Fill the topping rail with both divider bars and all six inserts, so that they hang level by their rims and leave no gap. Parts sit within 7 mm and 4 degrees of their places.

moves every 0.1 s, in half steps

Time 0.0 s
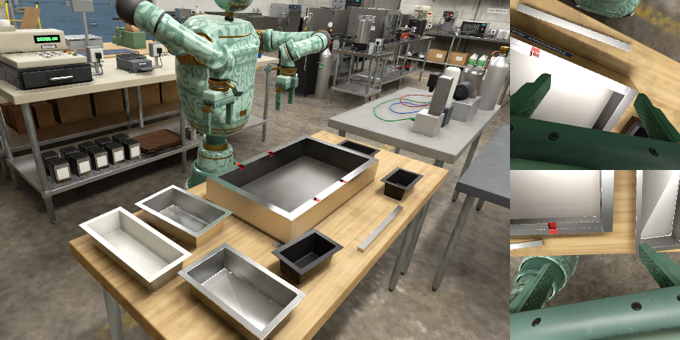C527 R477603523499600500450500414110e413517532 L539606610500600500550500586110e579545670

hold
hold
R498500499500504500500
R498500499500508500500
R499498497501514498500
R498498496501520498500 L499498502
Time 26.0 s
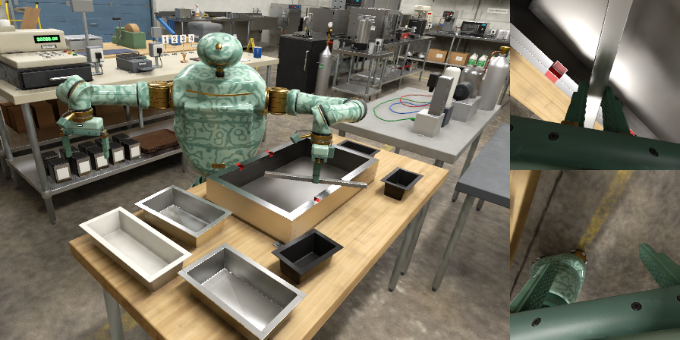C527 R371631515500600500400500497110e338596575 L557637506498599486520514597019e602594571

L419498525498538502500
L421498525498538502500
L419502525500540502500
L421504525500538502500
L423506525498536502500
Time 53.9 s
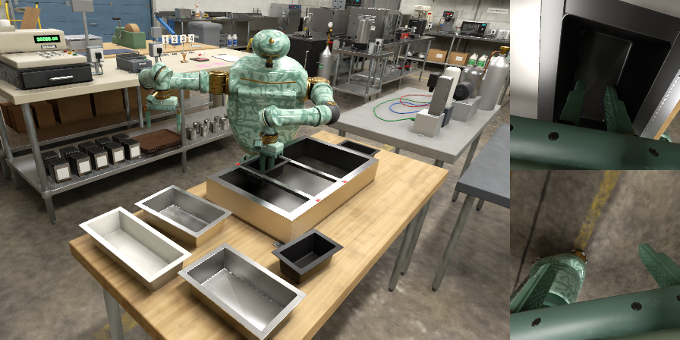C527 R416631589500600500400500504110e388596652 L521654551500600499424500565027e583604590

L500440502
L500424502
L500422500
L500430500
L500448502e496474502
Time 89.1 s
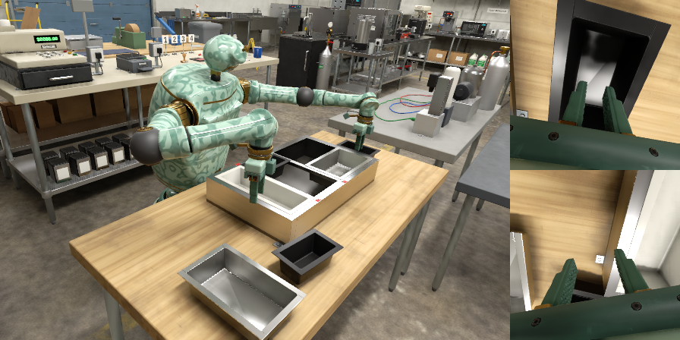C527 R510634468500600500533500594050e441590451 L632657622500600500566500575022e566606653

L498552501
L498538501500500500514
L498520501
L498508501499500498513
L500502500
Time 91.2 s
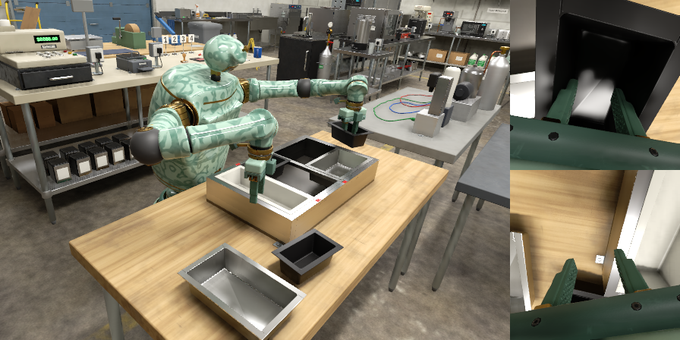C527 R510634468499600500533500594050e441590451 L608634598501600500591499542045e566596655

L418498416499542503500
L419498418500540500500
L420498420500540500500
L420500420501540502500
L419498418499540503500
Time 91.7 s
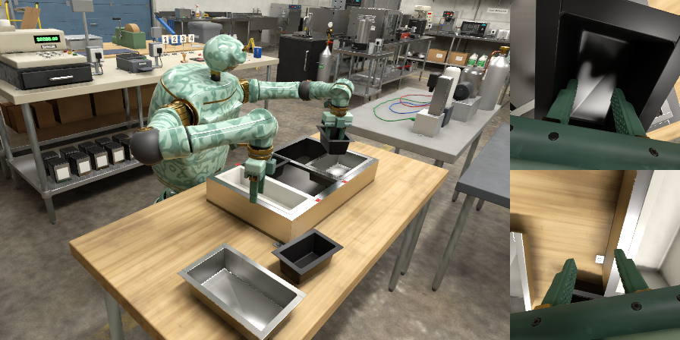C527 R510634468500600500533500594050e441590451 L587634577501600501600499506045e567596644

L420498420498540501500
L420498420498540501500
L420498420500540500500
L422498419500540500500
L420500420500540500500e486504421
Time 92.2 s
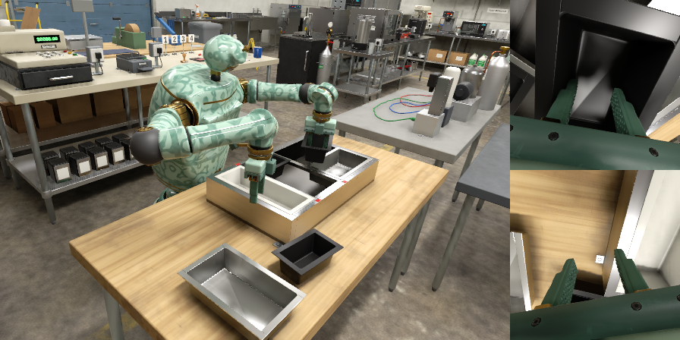C527 R510634468500600500533500594050e441590451 L566634556501600500596499471045e566595626

L420502420498540501500
L420506420498540501500
L424508425500538500500
L429512431500534500500
L448516449498526501500
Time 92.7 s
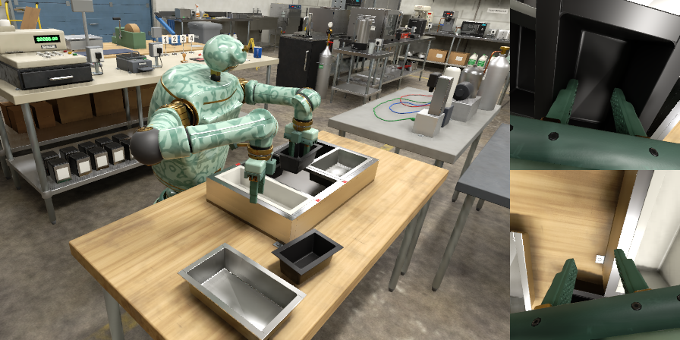C527 R510634468500600500533500594050e441590451 L546636536501600501580500440045e560596605

L468520468498516501500
L485514487498508501500
hold
hold
hold
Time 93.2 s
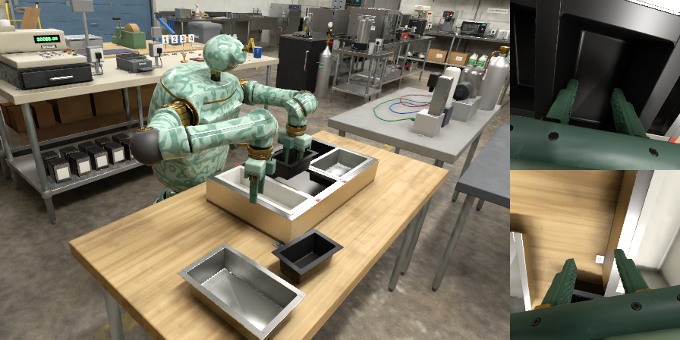C527 R510634468500600500533500594050e441590451 L542639532500600500575500434045e558597601

hold
L496520502
L495544502
L497562503
L499564503499500498500
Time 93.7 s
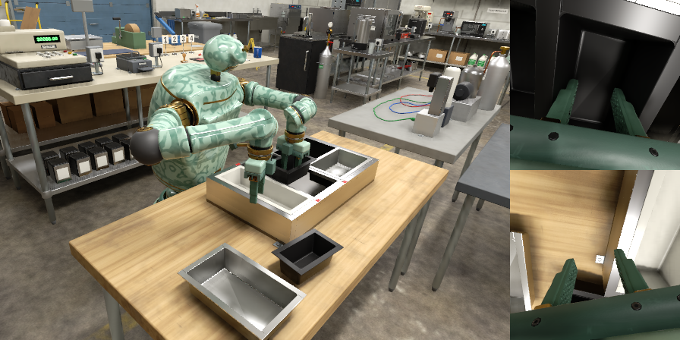C527 R510634468500600500533500594050e441590451 L542647532500600500575500434045e558603602

L498556501
L498542501
L498524501
L498510501500500500490
L498498501500500500490
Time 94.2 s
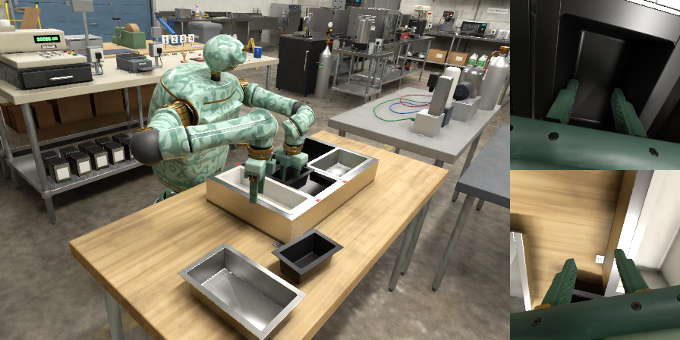C527 R510634468500600500533500594050e441590451 L542656532501600500575499434035e558609602

L498498501500500500492
L500496500
hold
hold
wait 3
R496500476500504500526 L498474501
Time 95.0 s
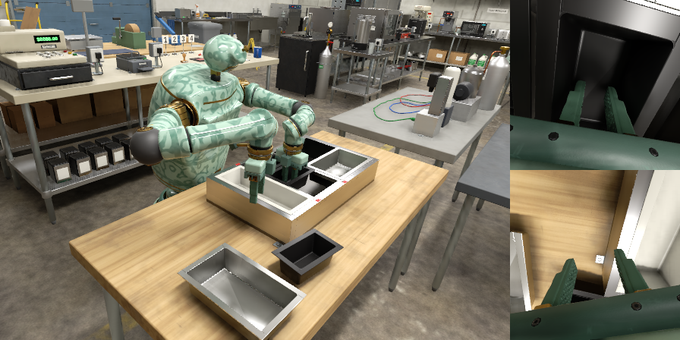C527 R510634468500600500533500594050e441590451 L542656532501600500575499434027e558609602

R493502446500510500500 L499446503
R490504415500516500500 L501420506
R487506394500518500500 L507412515
R487508383498520501500 L518422540
R486508386498520501500 L528442566
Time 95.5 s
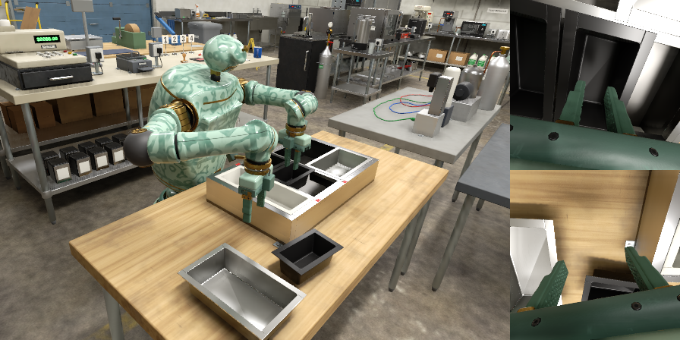C527 R508636446499600501545500589076e437591451 L543638536501600500575499434027e560597605

R487510385498520501500 L539464590e532488584
R487514385497520499500 L544480601
R487520385497520499500 L548492606
R486526388498518501500 L549498608
R490538399498516501500 L547500608
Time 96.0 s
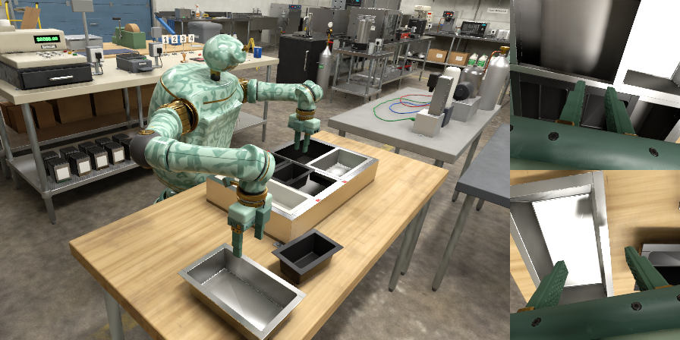C527 R504640416499600501560500580076e442592451 L554633560501600499575499434027e567595630

R493548416497516499500 L547500608
R494548443 L547500608
R496540471497504499500 L547500608
R500522489 L548500610
L547500608
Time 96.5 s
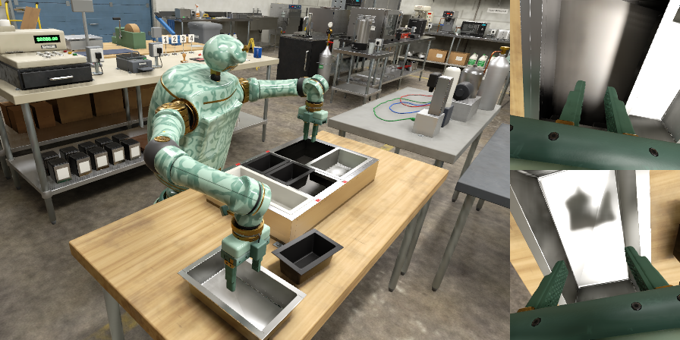C527 R503651403499600500566500575076e449596451 L567633588501600499575499434027e565595659

R500500500500502500500 L547500608
L546500606
R498500501500500500500 L546500606
L547500608
L547500608
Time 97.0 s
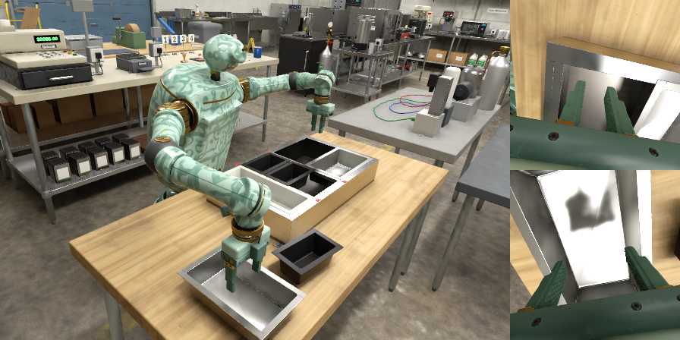C527 R503651403499600500566500575076e449596451 L579633615501600499575499434027e554594682

L546500606
R500498500 L544500601
L540500594
L532500571
L522500549
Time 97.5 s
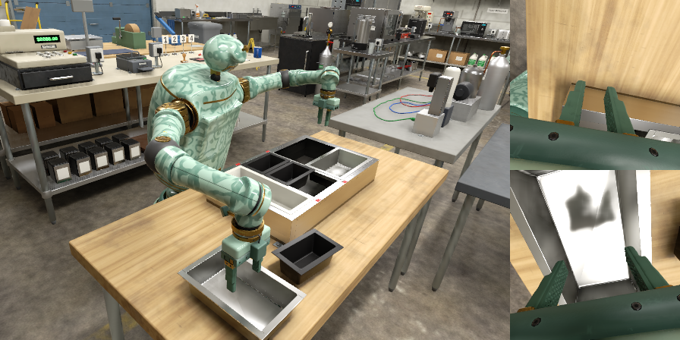C527 R503651403499600500566500575076e449596451 L590633639501600499575499434027e545595694

L511498524
L502498510
hold
hold
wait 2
R491516504
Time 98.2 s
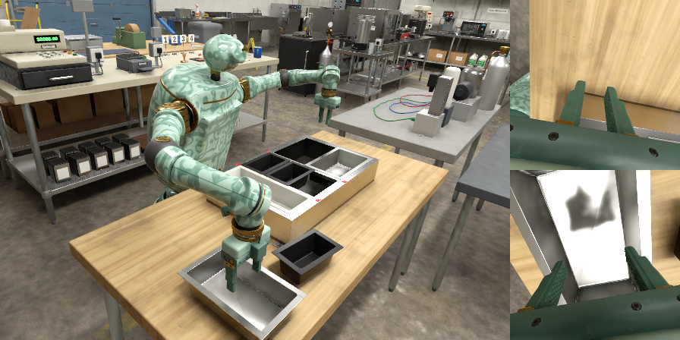C527 R503651403499600500566500575076e449596451 L591633642501600500575499434027e544595695

R485534505
R486552502
R494560501502500499500
R499556503 L500500500
R499542503500500500514
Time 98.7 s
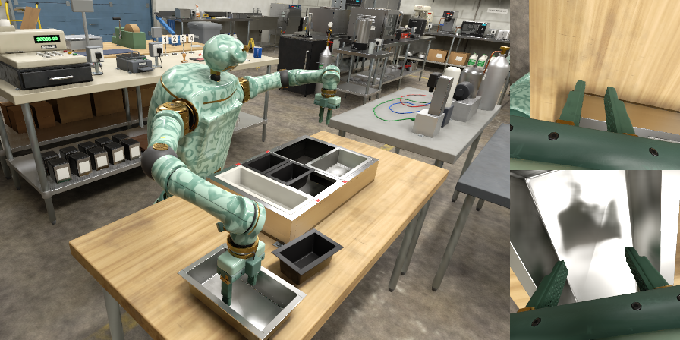C527 R501664404499600501566500575076e447601451 L591633642501600500575499434027e544595695

R498522501
R500510500499500498514
R500504500
R500504500
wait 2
R500486500
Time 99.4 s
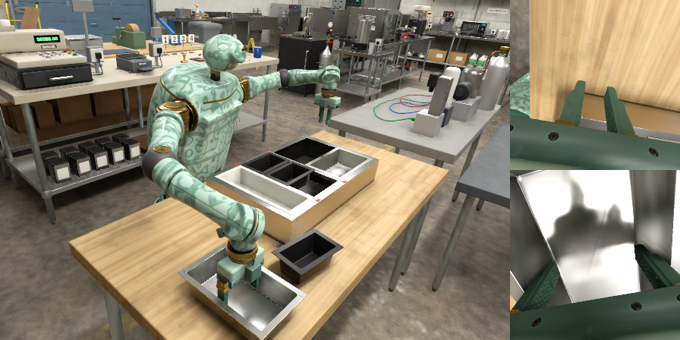C527 R500667404499600500566500575099e447602451 L591633642501600500575499434027e544595695

R500464500
R498432501
R498410501
R498402501
R498404501
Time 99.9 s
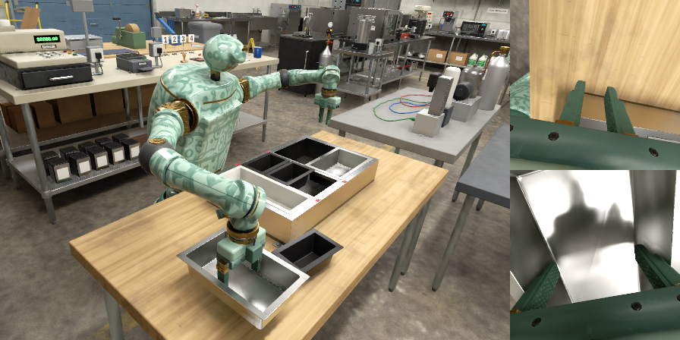C527 R500651404500600500566500575099e446596451 L591633642501600500575499434027e544595695

R498408501
R499418503
R501438502
R501460502
R498478501
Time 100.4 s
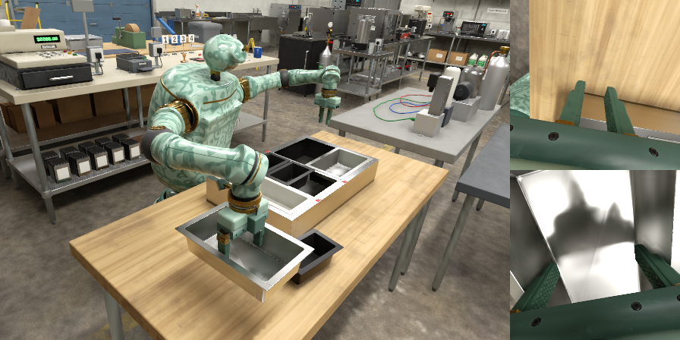C527 R501633404500600501566500575099e448589452 L591633642501600500575499434027e544595695

R498490501
hold
hold
hold
B500500505
B500501518
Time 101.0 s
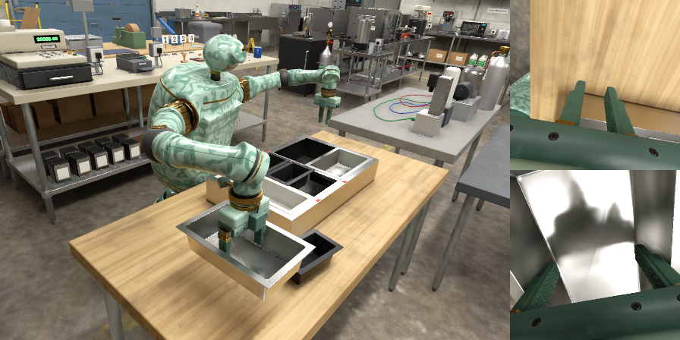C527 R502633404500600501565499576099e448588452 L591633644501600500576499435027e543595695

B501503534
B501503540
B501503532
B501501516
hold
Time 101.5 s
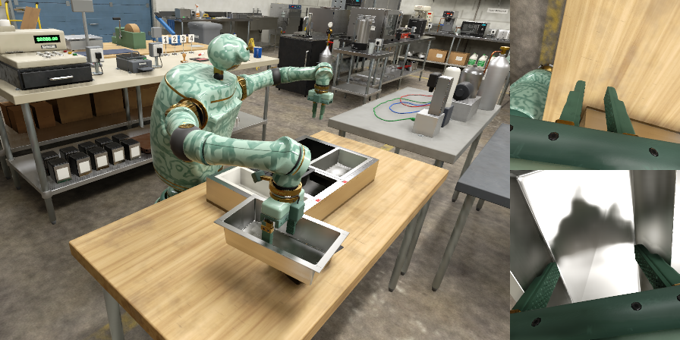C527 R522632413500600500557500582099e464588455 L587633660501600500582499442027e533595707

hold
hold
hold
hold
hold
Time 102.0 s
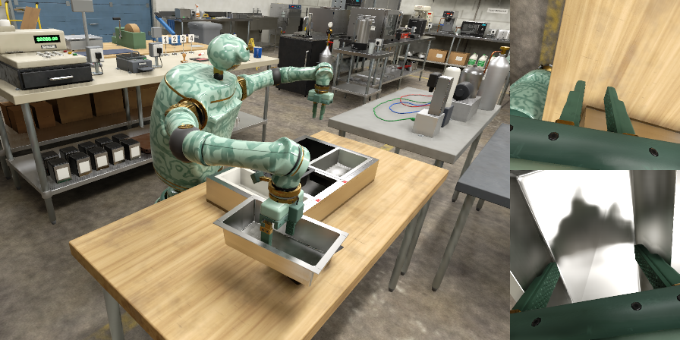C527 R522632413500600501558500582099e464588455 L587633659501600500582499442027e534595707

R504498526500494500500
R512498555500486500500
R517498585500480500500
R521498603500476500500
R525498614500474500500
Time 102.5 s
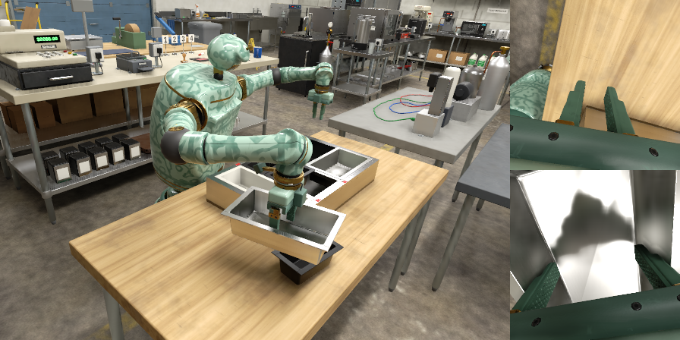C527 R526633431500600500544500590099e459589454 L587633659501600500582499442027e534595707

R526498618500472500500
R526498616502472499500
R525498614502472499500
R526498616502472499500
R526498618500472500500
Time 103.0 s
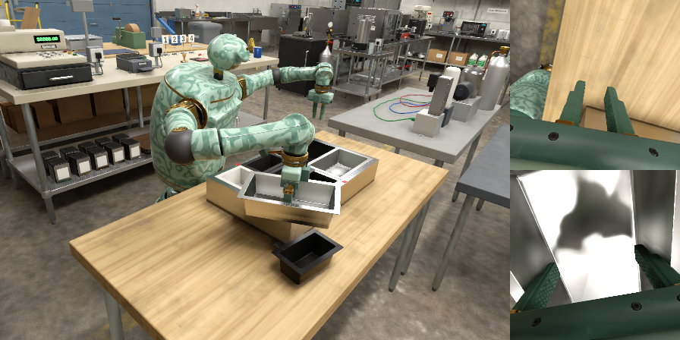C527 R532633457500600500523500597099e461590454 L587633659501600500582499442027e534595707

R526498618500472500500
R526500616502472499500
R526498616502472499500
R524498616503472501500
R526498616500472500500
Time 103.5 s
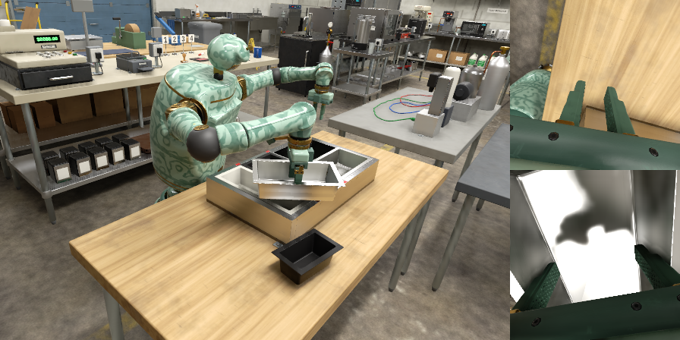C527 R540634490499600500496500600099e474589458 L587633659501600500582499442027e534595707

R526500616500472500500
R526500618502472499500
R526498618502472499500
R526498616500472500500
R526498618500472500500
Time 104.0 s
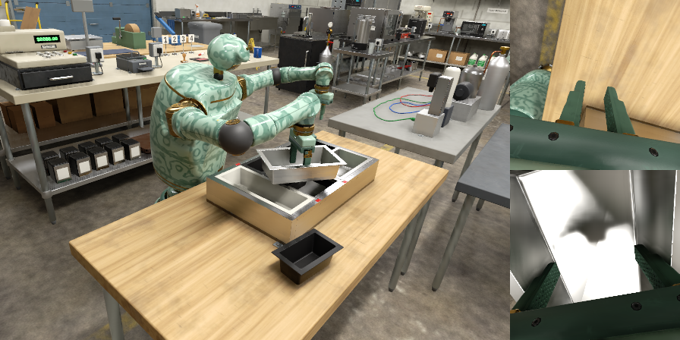C527 R547634519499600500472500596099e494588468 L587633659501600500582499442027e534595707

R526498616502472499500
R526498616502474499500
R526500616502472499500
R526500618500472500500
R526500618499472498500
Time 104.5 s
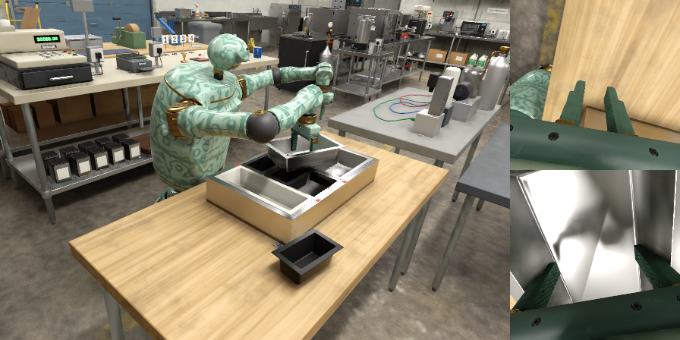C527 R554634549499600500449500586099e512586488 L587633659501600500582499442027e534595707

R526500616501472497500
R526502616502472499500
R526506616502472499500
R524510610499474498500
R522512600499476498500
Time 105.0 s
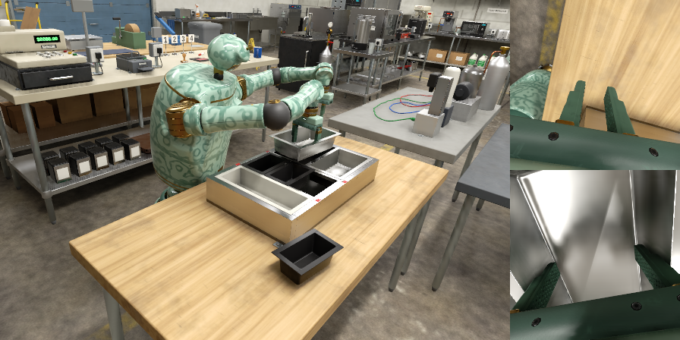C527 R560637578500600500430500571099e523585514 L587633660501600500582499442027e534595707

R516516575501482497500
R509518547502490499500
R505512522502496499500
R503502508
hold
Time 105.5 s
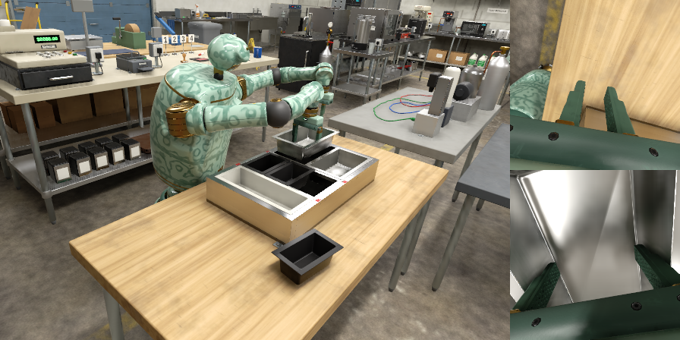C527 R563640586500600500425500566099e524587525 L587633660501600500582499442027e534595707

hold
R501518502
R501540502498498501500
R501558502
R501562502500500500500
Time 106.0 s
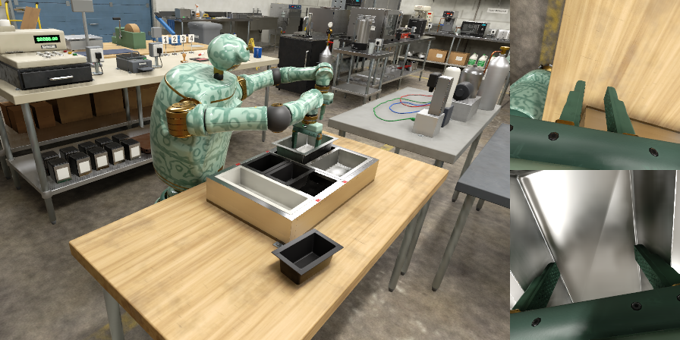C527 R563649587499600499425500566099e525592526 L587633660501600500582499442027e534595707

R498554501
R497538499
R500520500
R498506501500500500490
R498498501500500500490
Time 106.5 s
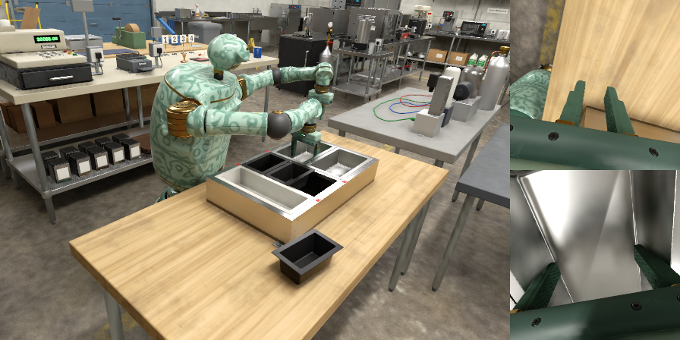C527 R563657587499600500425500566089e525598526 L587633660501600500582499442027e534595707

R497494499500500500490
R500496500500500500491
hold
hold
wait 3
R497474499
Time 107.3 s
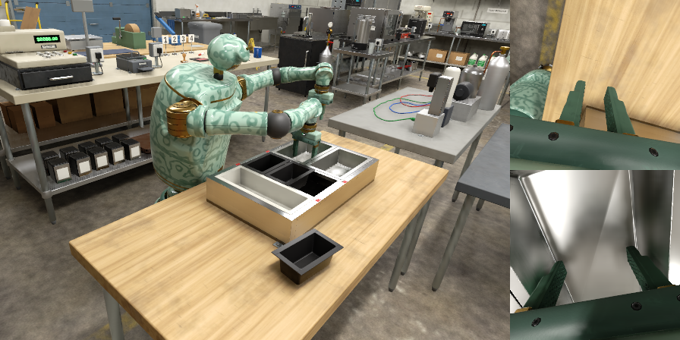C527 R563657587499600500425500566080e525597526 L587633660501600500582499442027e534595707

R497448499
R497424499e499460503
R497420497
R496438482
R496466461500500500460
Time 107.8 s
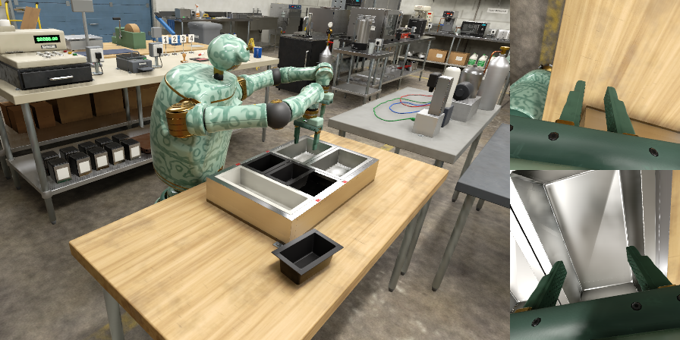C527 R563640585499600500425500566080e525588524 L587633660501600500582499442027e534595707

R491486429500502500460
R490494404500504500460
R487498391500504500483
R488500386
R488500386498502501500
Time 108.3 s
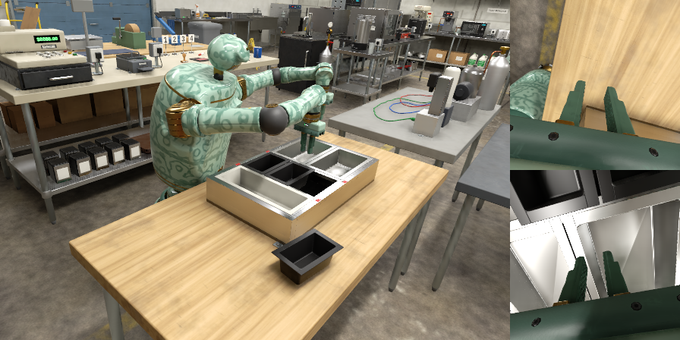C527 R560639562500600500426500568022e519586503 L587633660501600500582499442027e534595707

R486500387499504503500
R486500389e454504418
R488500386500504500500e452504423
R488500386e446502427
R486500389498502501500e445500434
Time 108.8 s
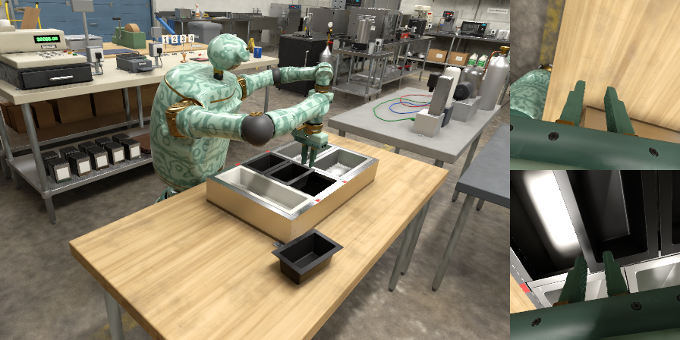C527 R557639533500600501428499570022e507587481 L587633660501600500582499442027e534595707

R486498389498502501500
R486498389498504501500
R486498389
R487498391500504500500
R489498390
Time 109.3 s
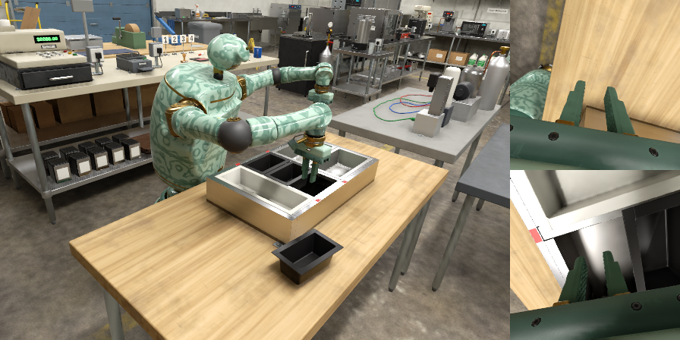C527 R554639507500600500430499571022e492587467 L587633660501600500582499442027e534595707

R488498388498504501500
R487498391
R486498389498504501500
R486500389
R488500388500504500500
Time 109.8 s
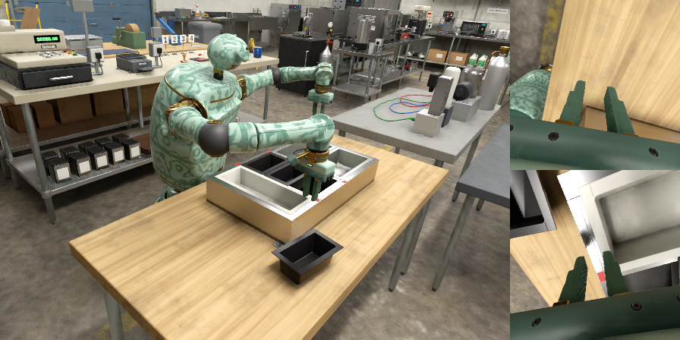C527 R551639475499600501432499574022e480586461 L587633660501600500582499442027e533595707

R489498390
R487498391
R487498391497502499500
R488498392497504499500
R490500406498504501500
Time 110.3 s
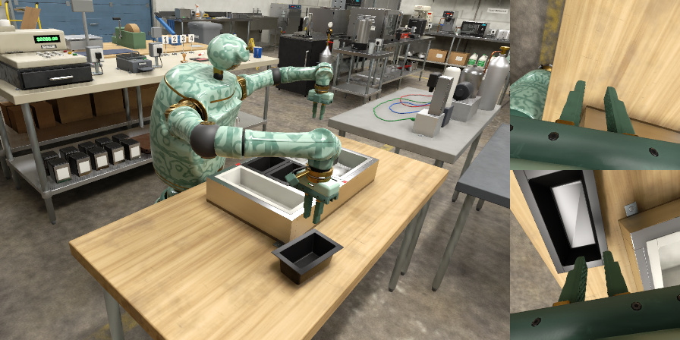C527 R547639447500600501434499575022e476587459 L587633660501600500582499442027e533595707

R492506425
R497532459
R499556485
R500558500
R501544502
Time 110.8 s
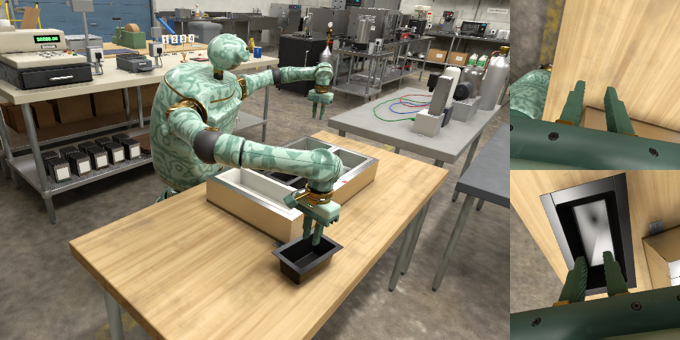C527 R546648436499600500435499576022e478591459 L587633659501600500582499442027e534595707

R501522502
hold
hold
R498498501
hold
R496508501
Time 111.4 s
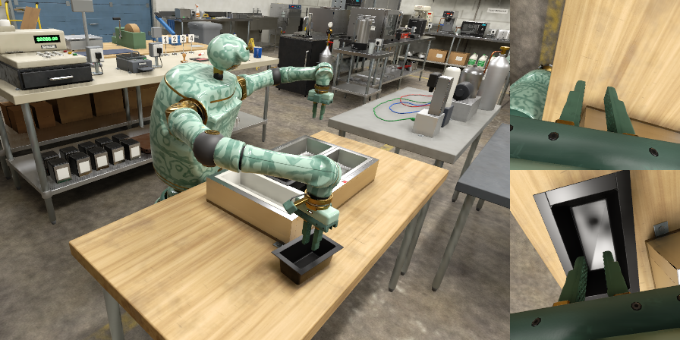C527 R546651436499600500435499576022e478593459 L587633660501600500582499442027e534595707

R494526502
R492546503500502500500
R496558501
R498558501
R500548500
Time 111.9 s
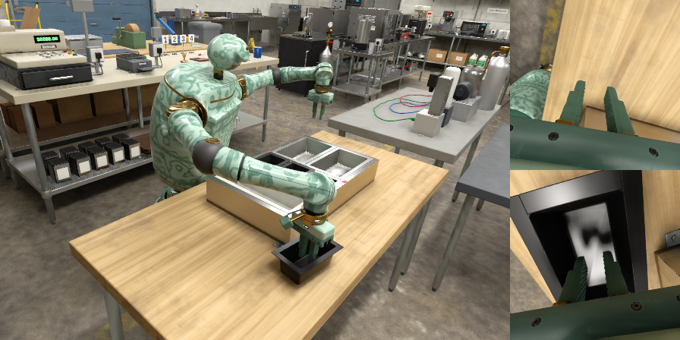C527 R545664437499600500436499576022e478598458 L587633659501600500582499442027e534595707

R500532500500500500514
R498516501
R498506501499500498514
R498502501
hold
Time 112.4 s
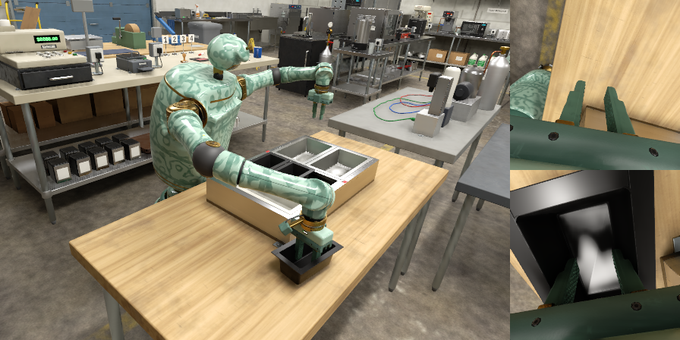C527 R545667437499600500436500576045e478600458 L587633660501600500582499442027e534595707

hold
R501478502
R499450504
R502416512
R503400522500498500500
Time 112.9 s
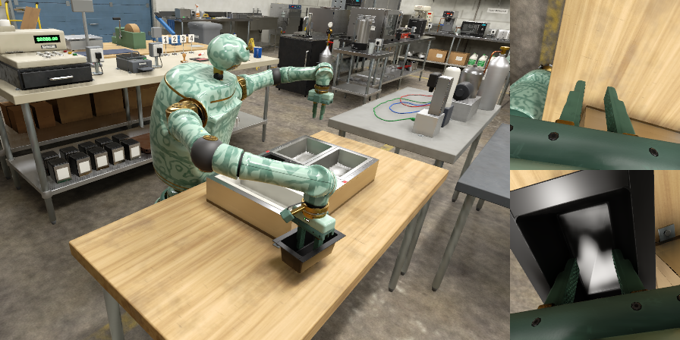C527 R546658438500600500436500576045e477596458 L587633659501600500582499442027e534595707

R506400538
R509410554500496500500
R513428572500496500500
R516446585500496500500
R519466597501496502500
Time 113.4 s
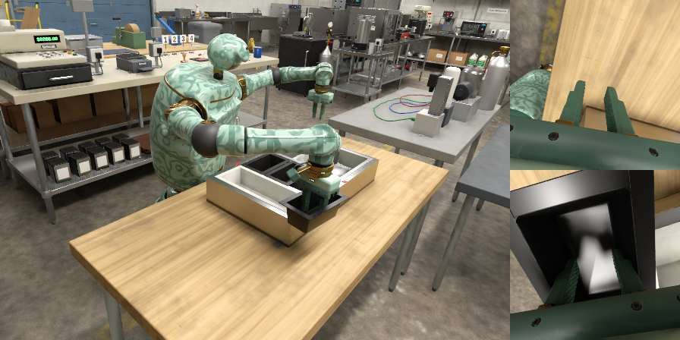C527 R549638453500600500433500574045e477586459 L587633660501600500582499442027e534595707

R522480604501494502500
R521492609500494500500
R521498609502494499500
R522500611502494499500
R522502611502494499500
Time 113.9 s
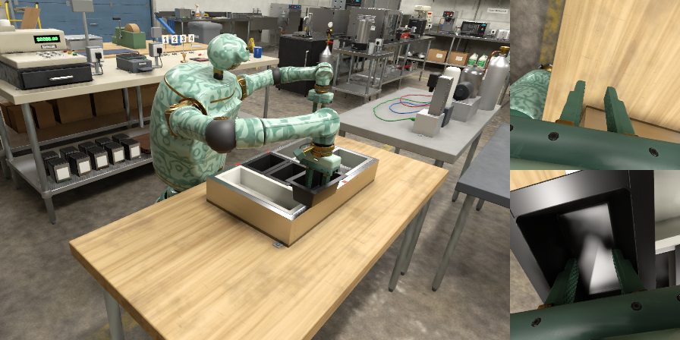C527 R555635483499600500429500570045e485585464 L587633659501600500582499442027e534595707

R522504611500494500500
R522506611500494500500
R521510607502494499500
R517512596502496499500
R512518570
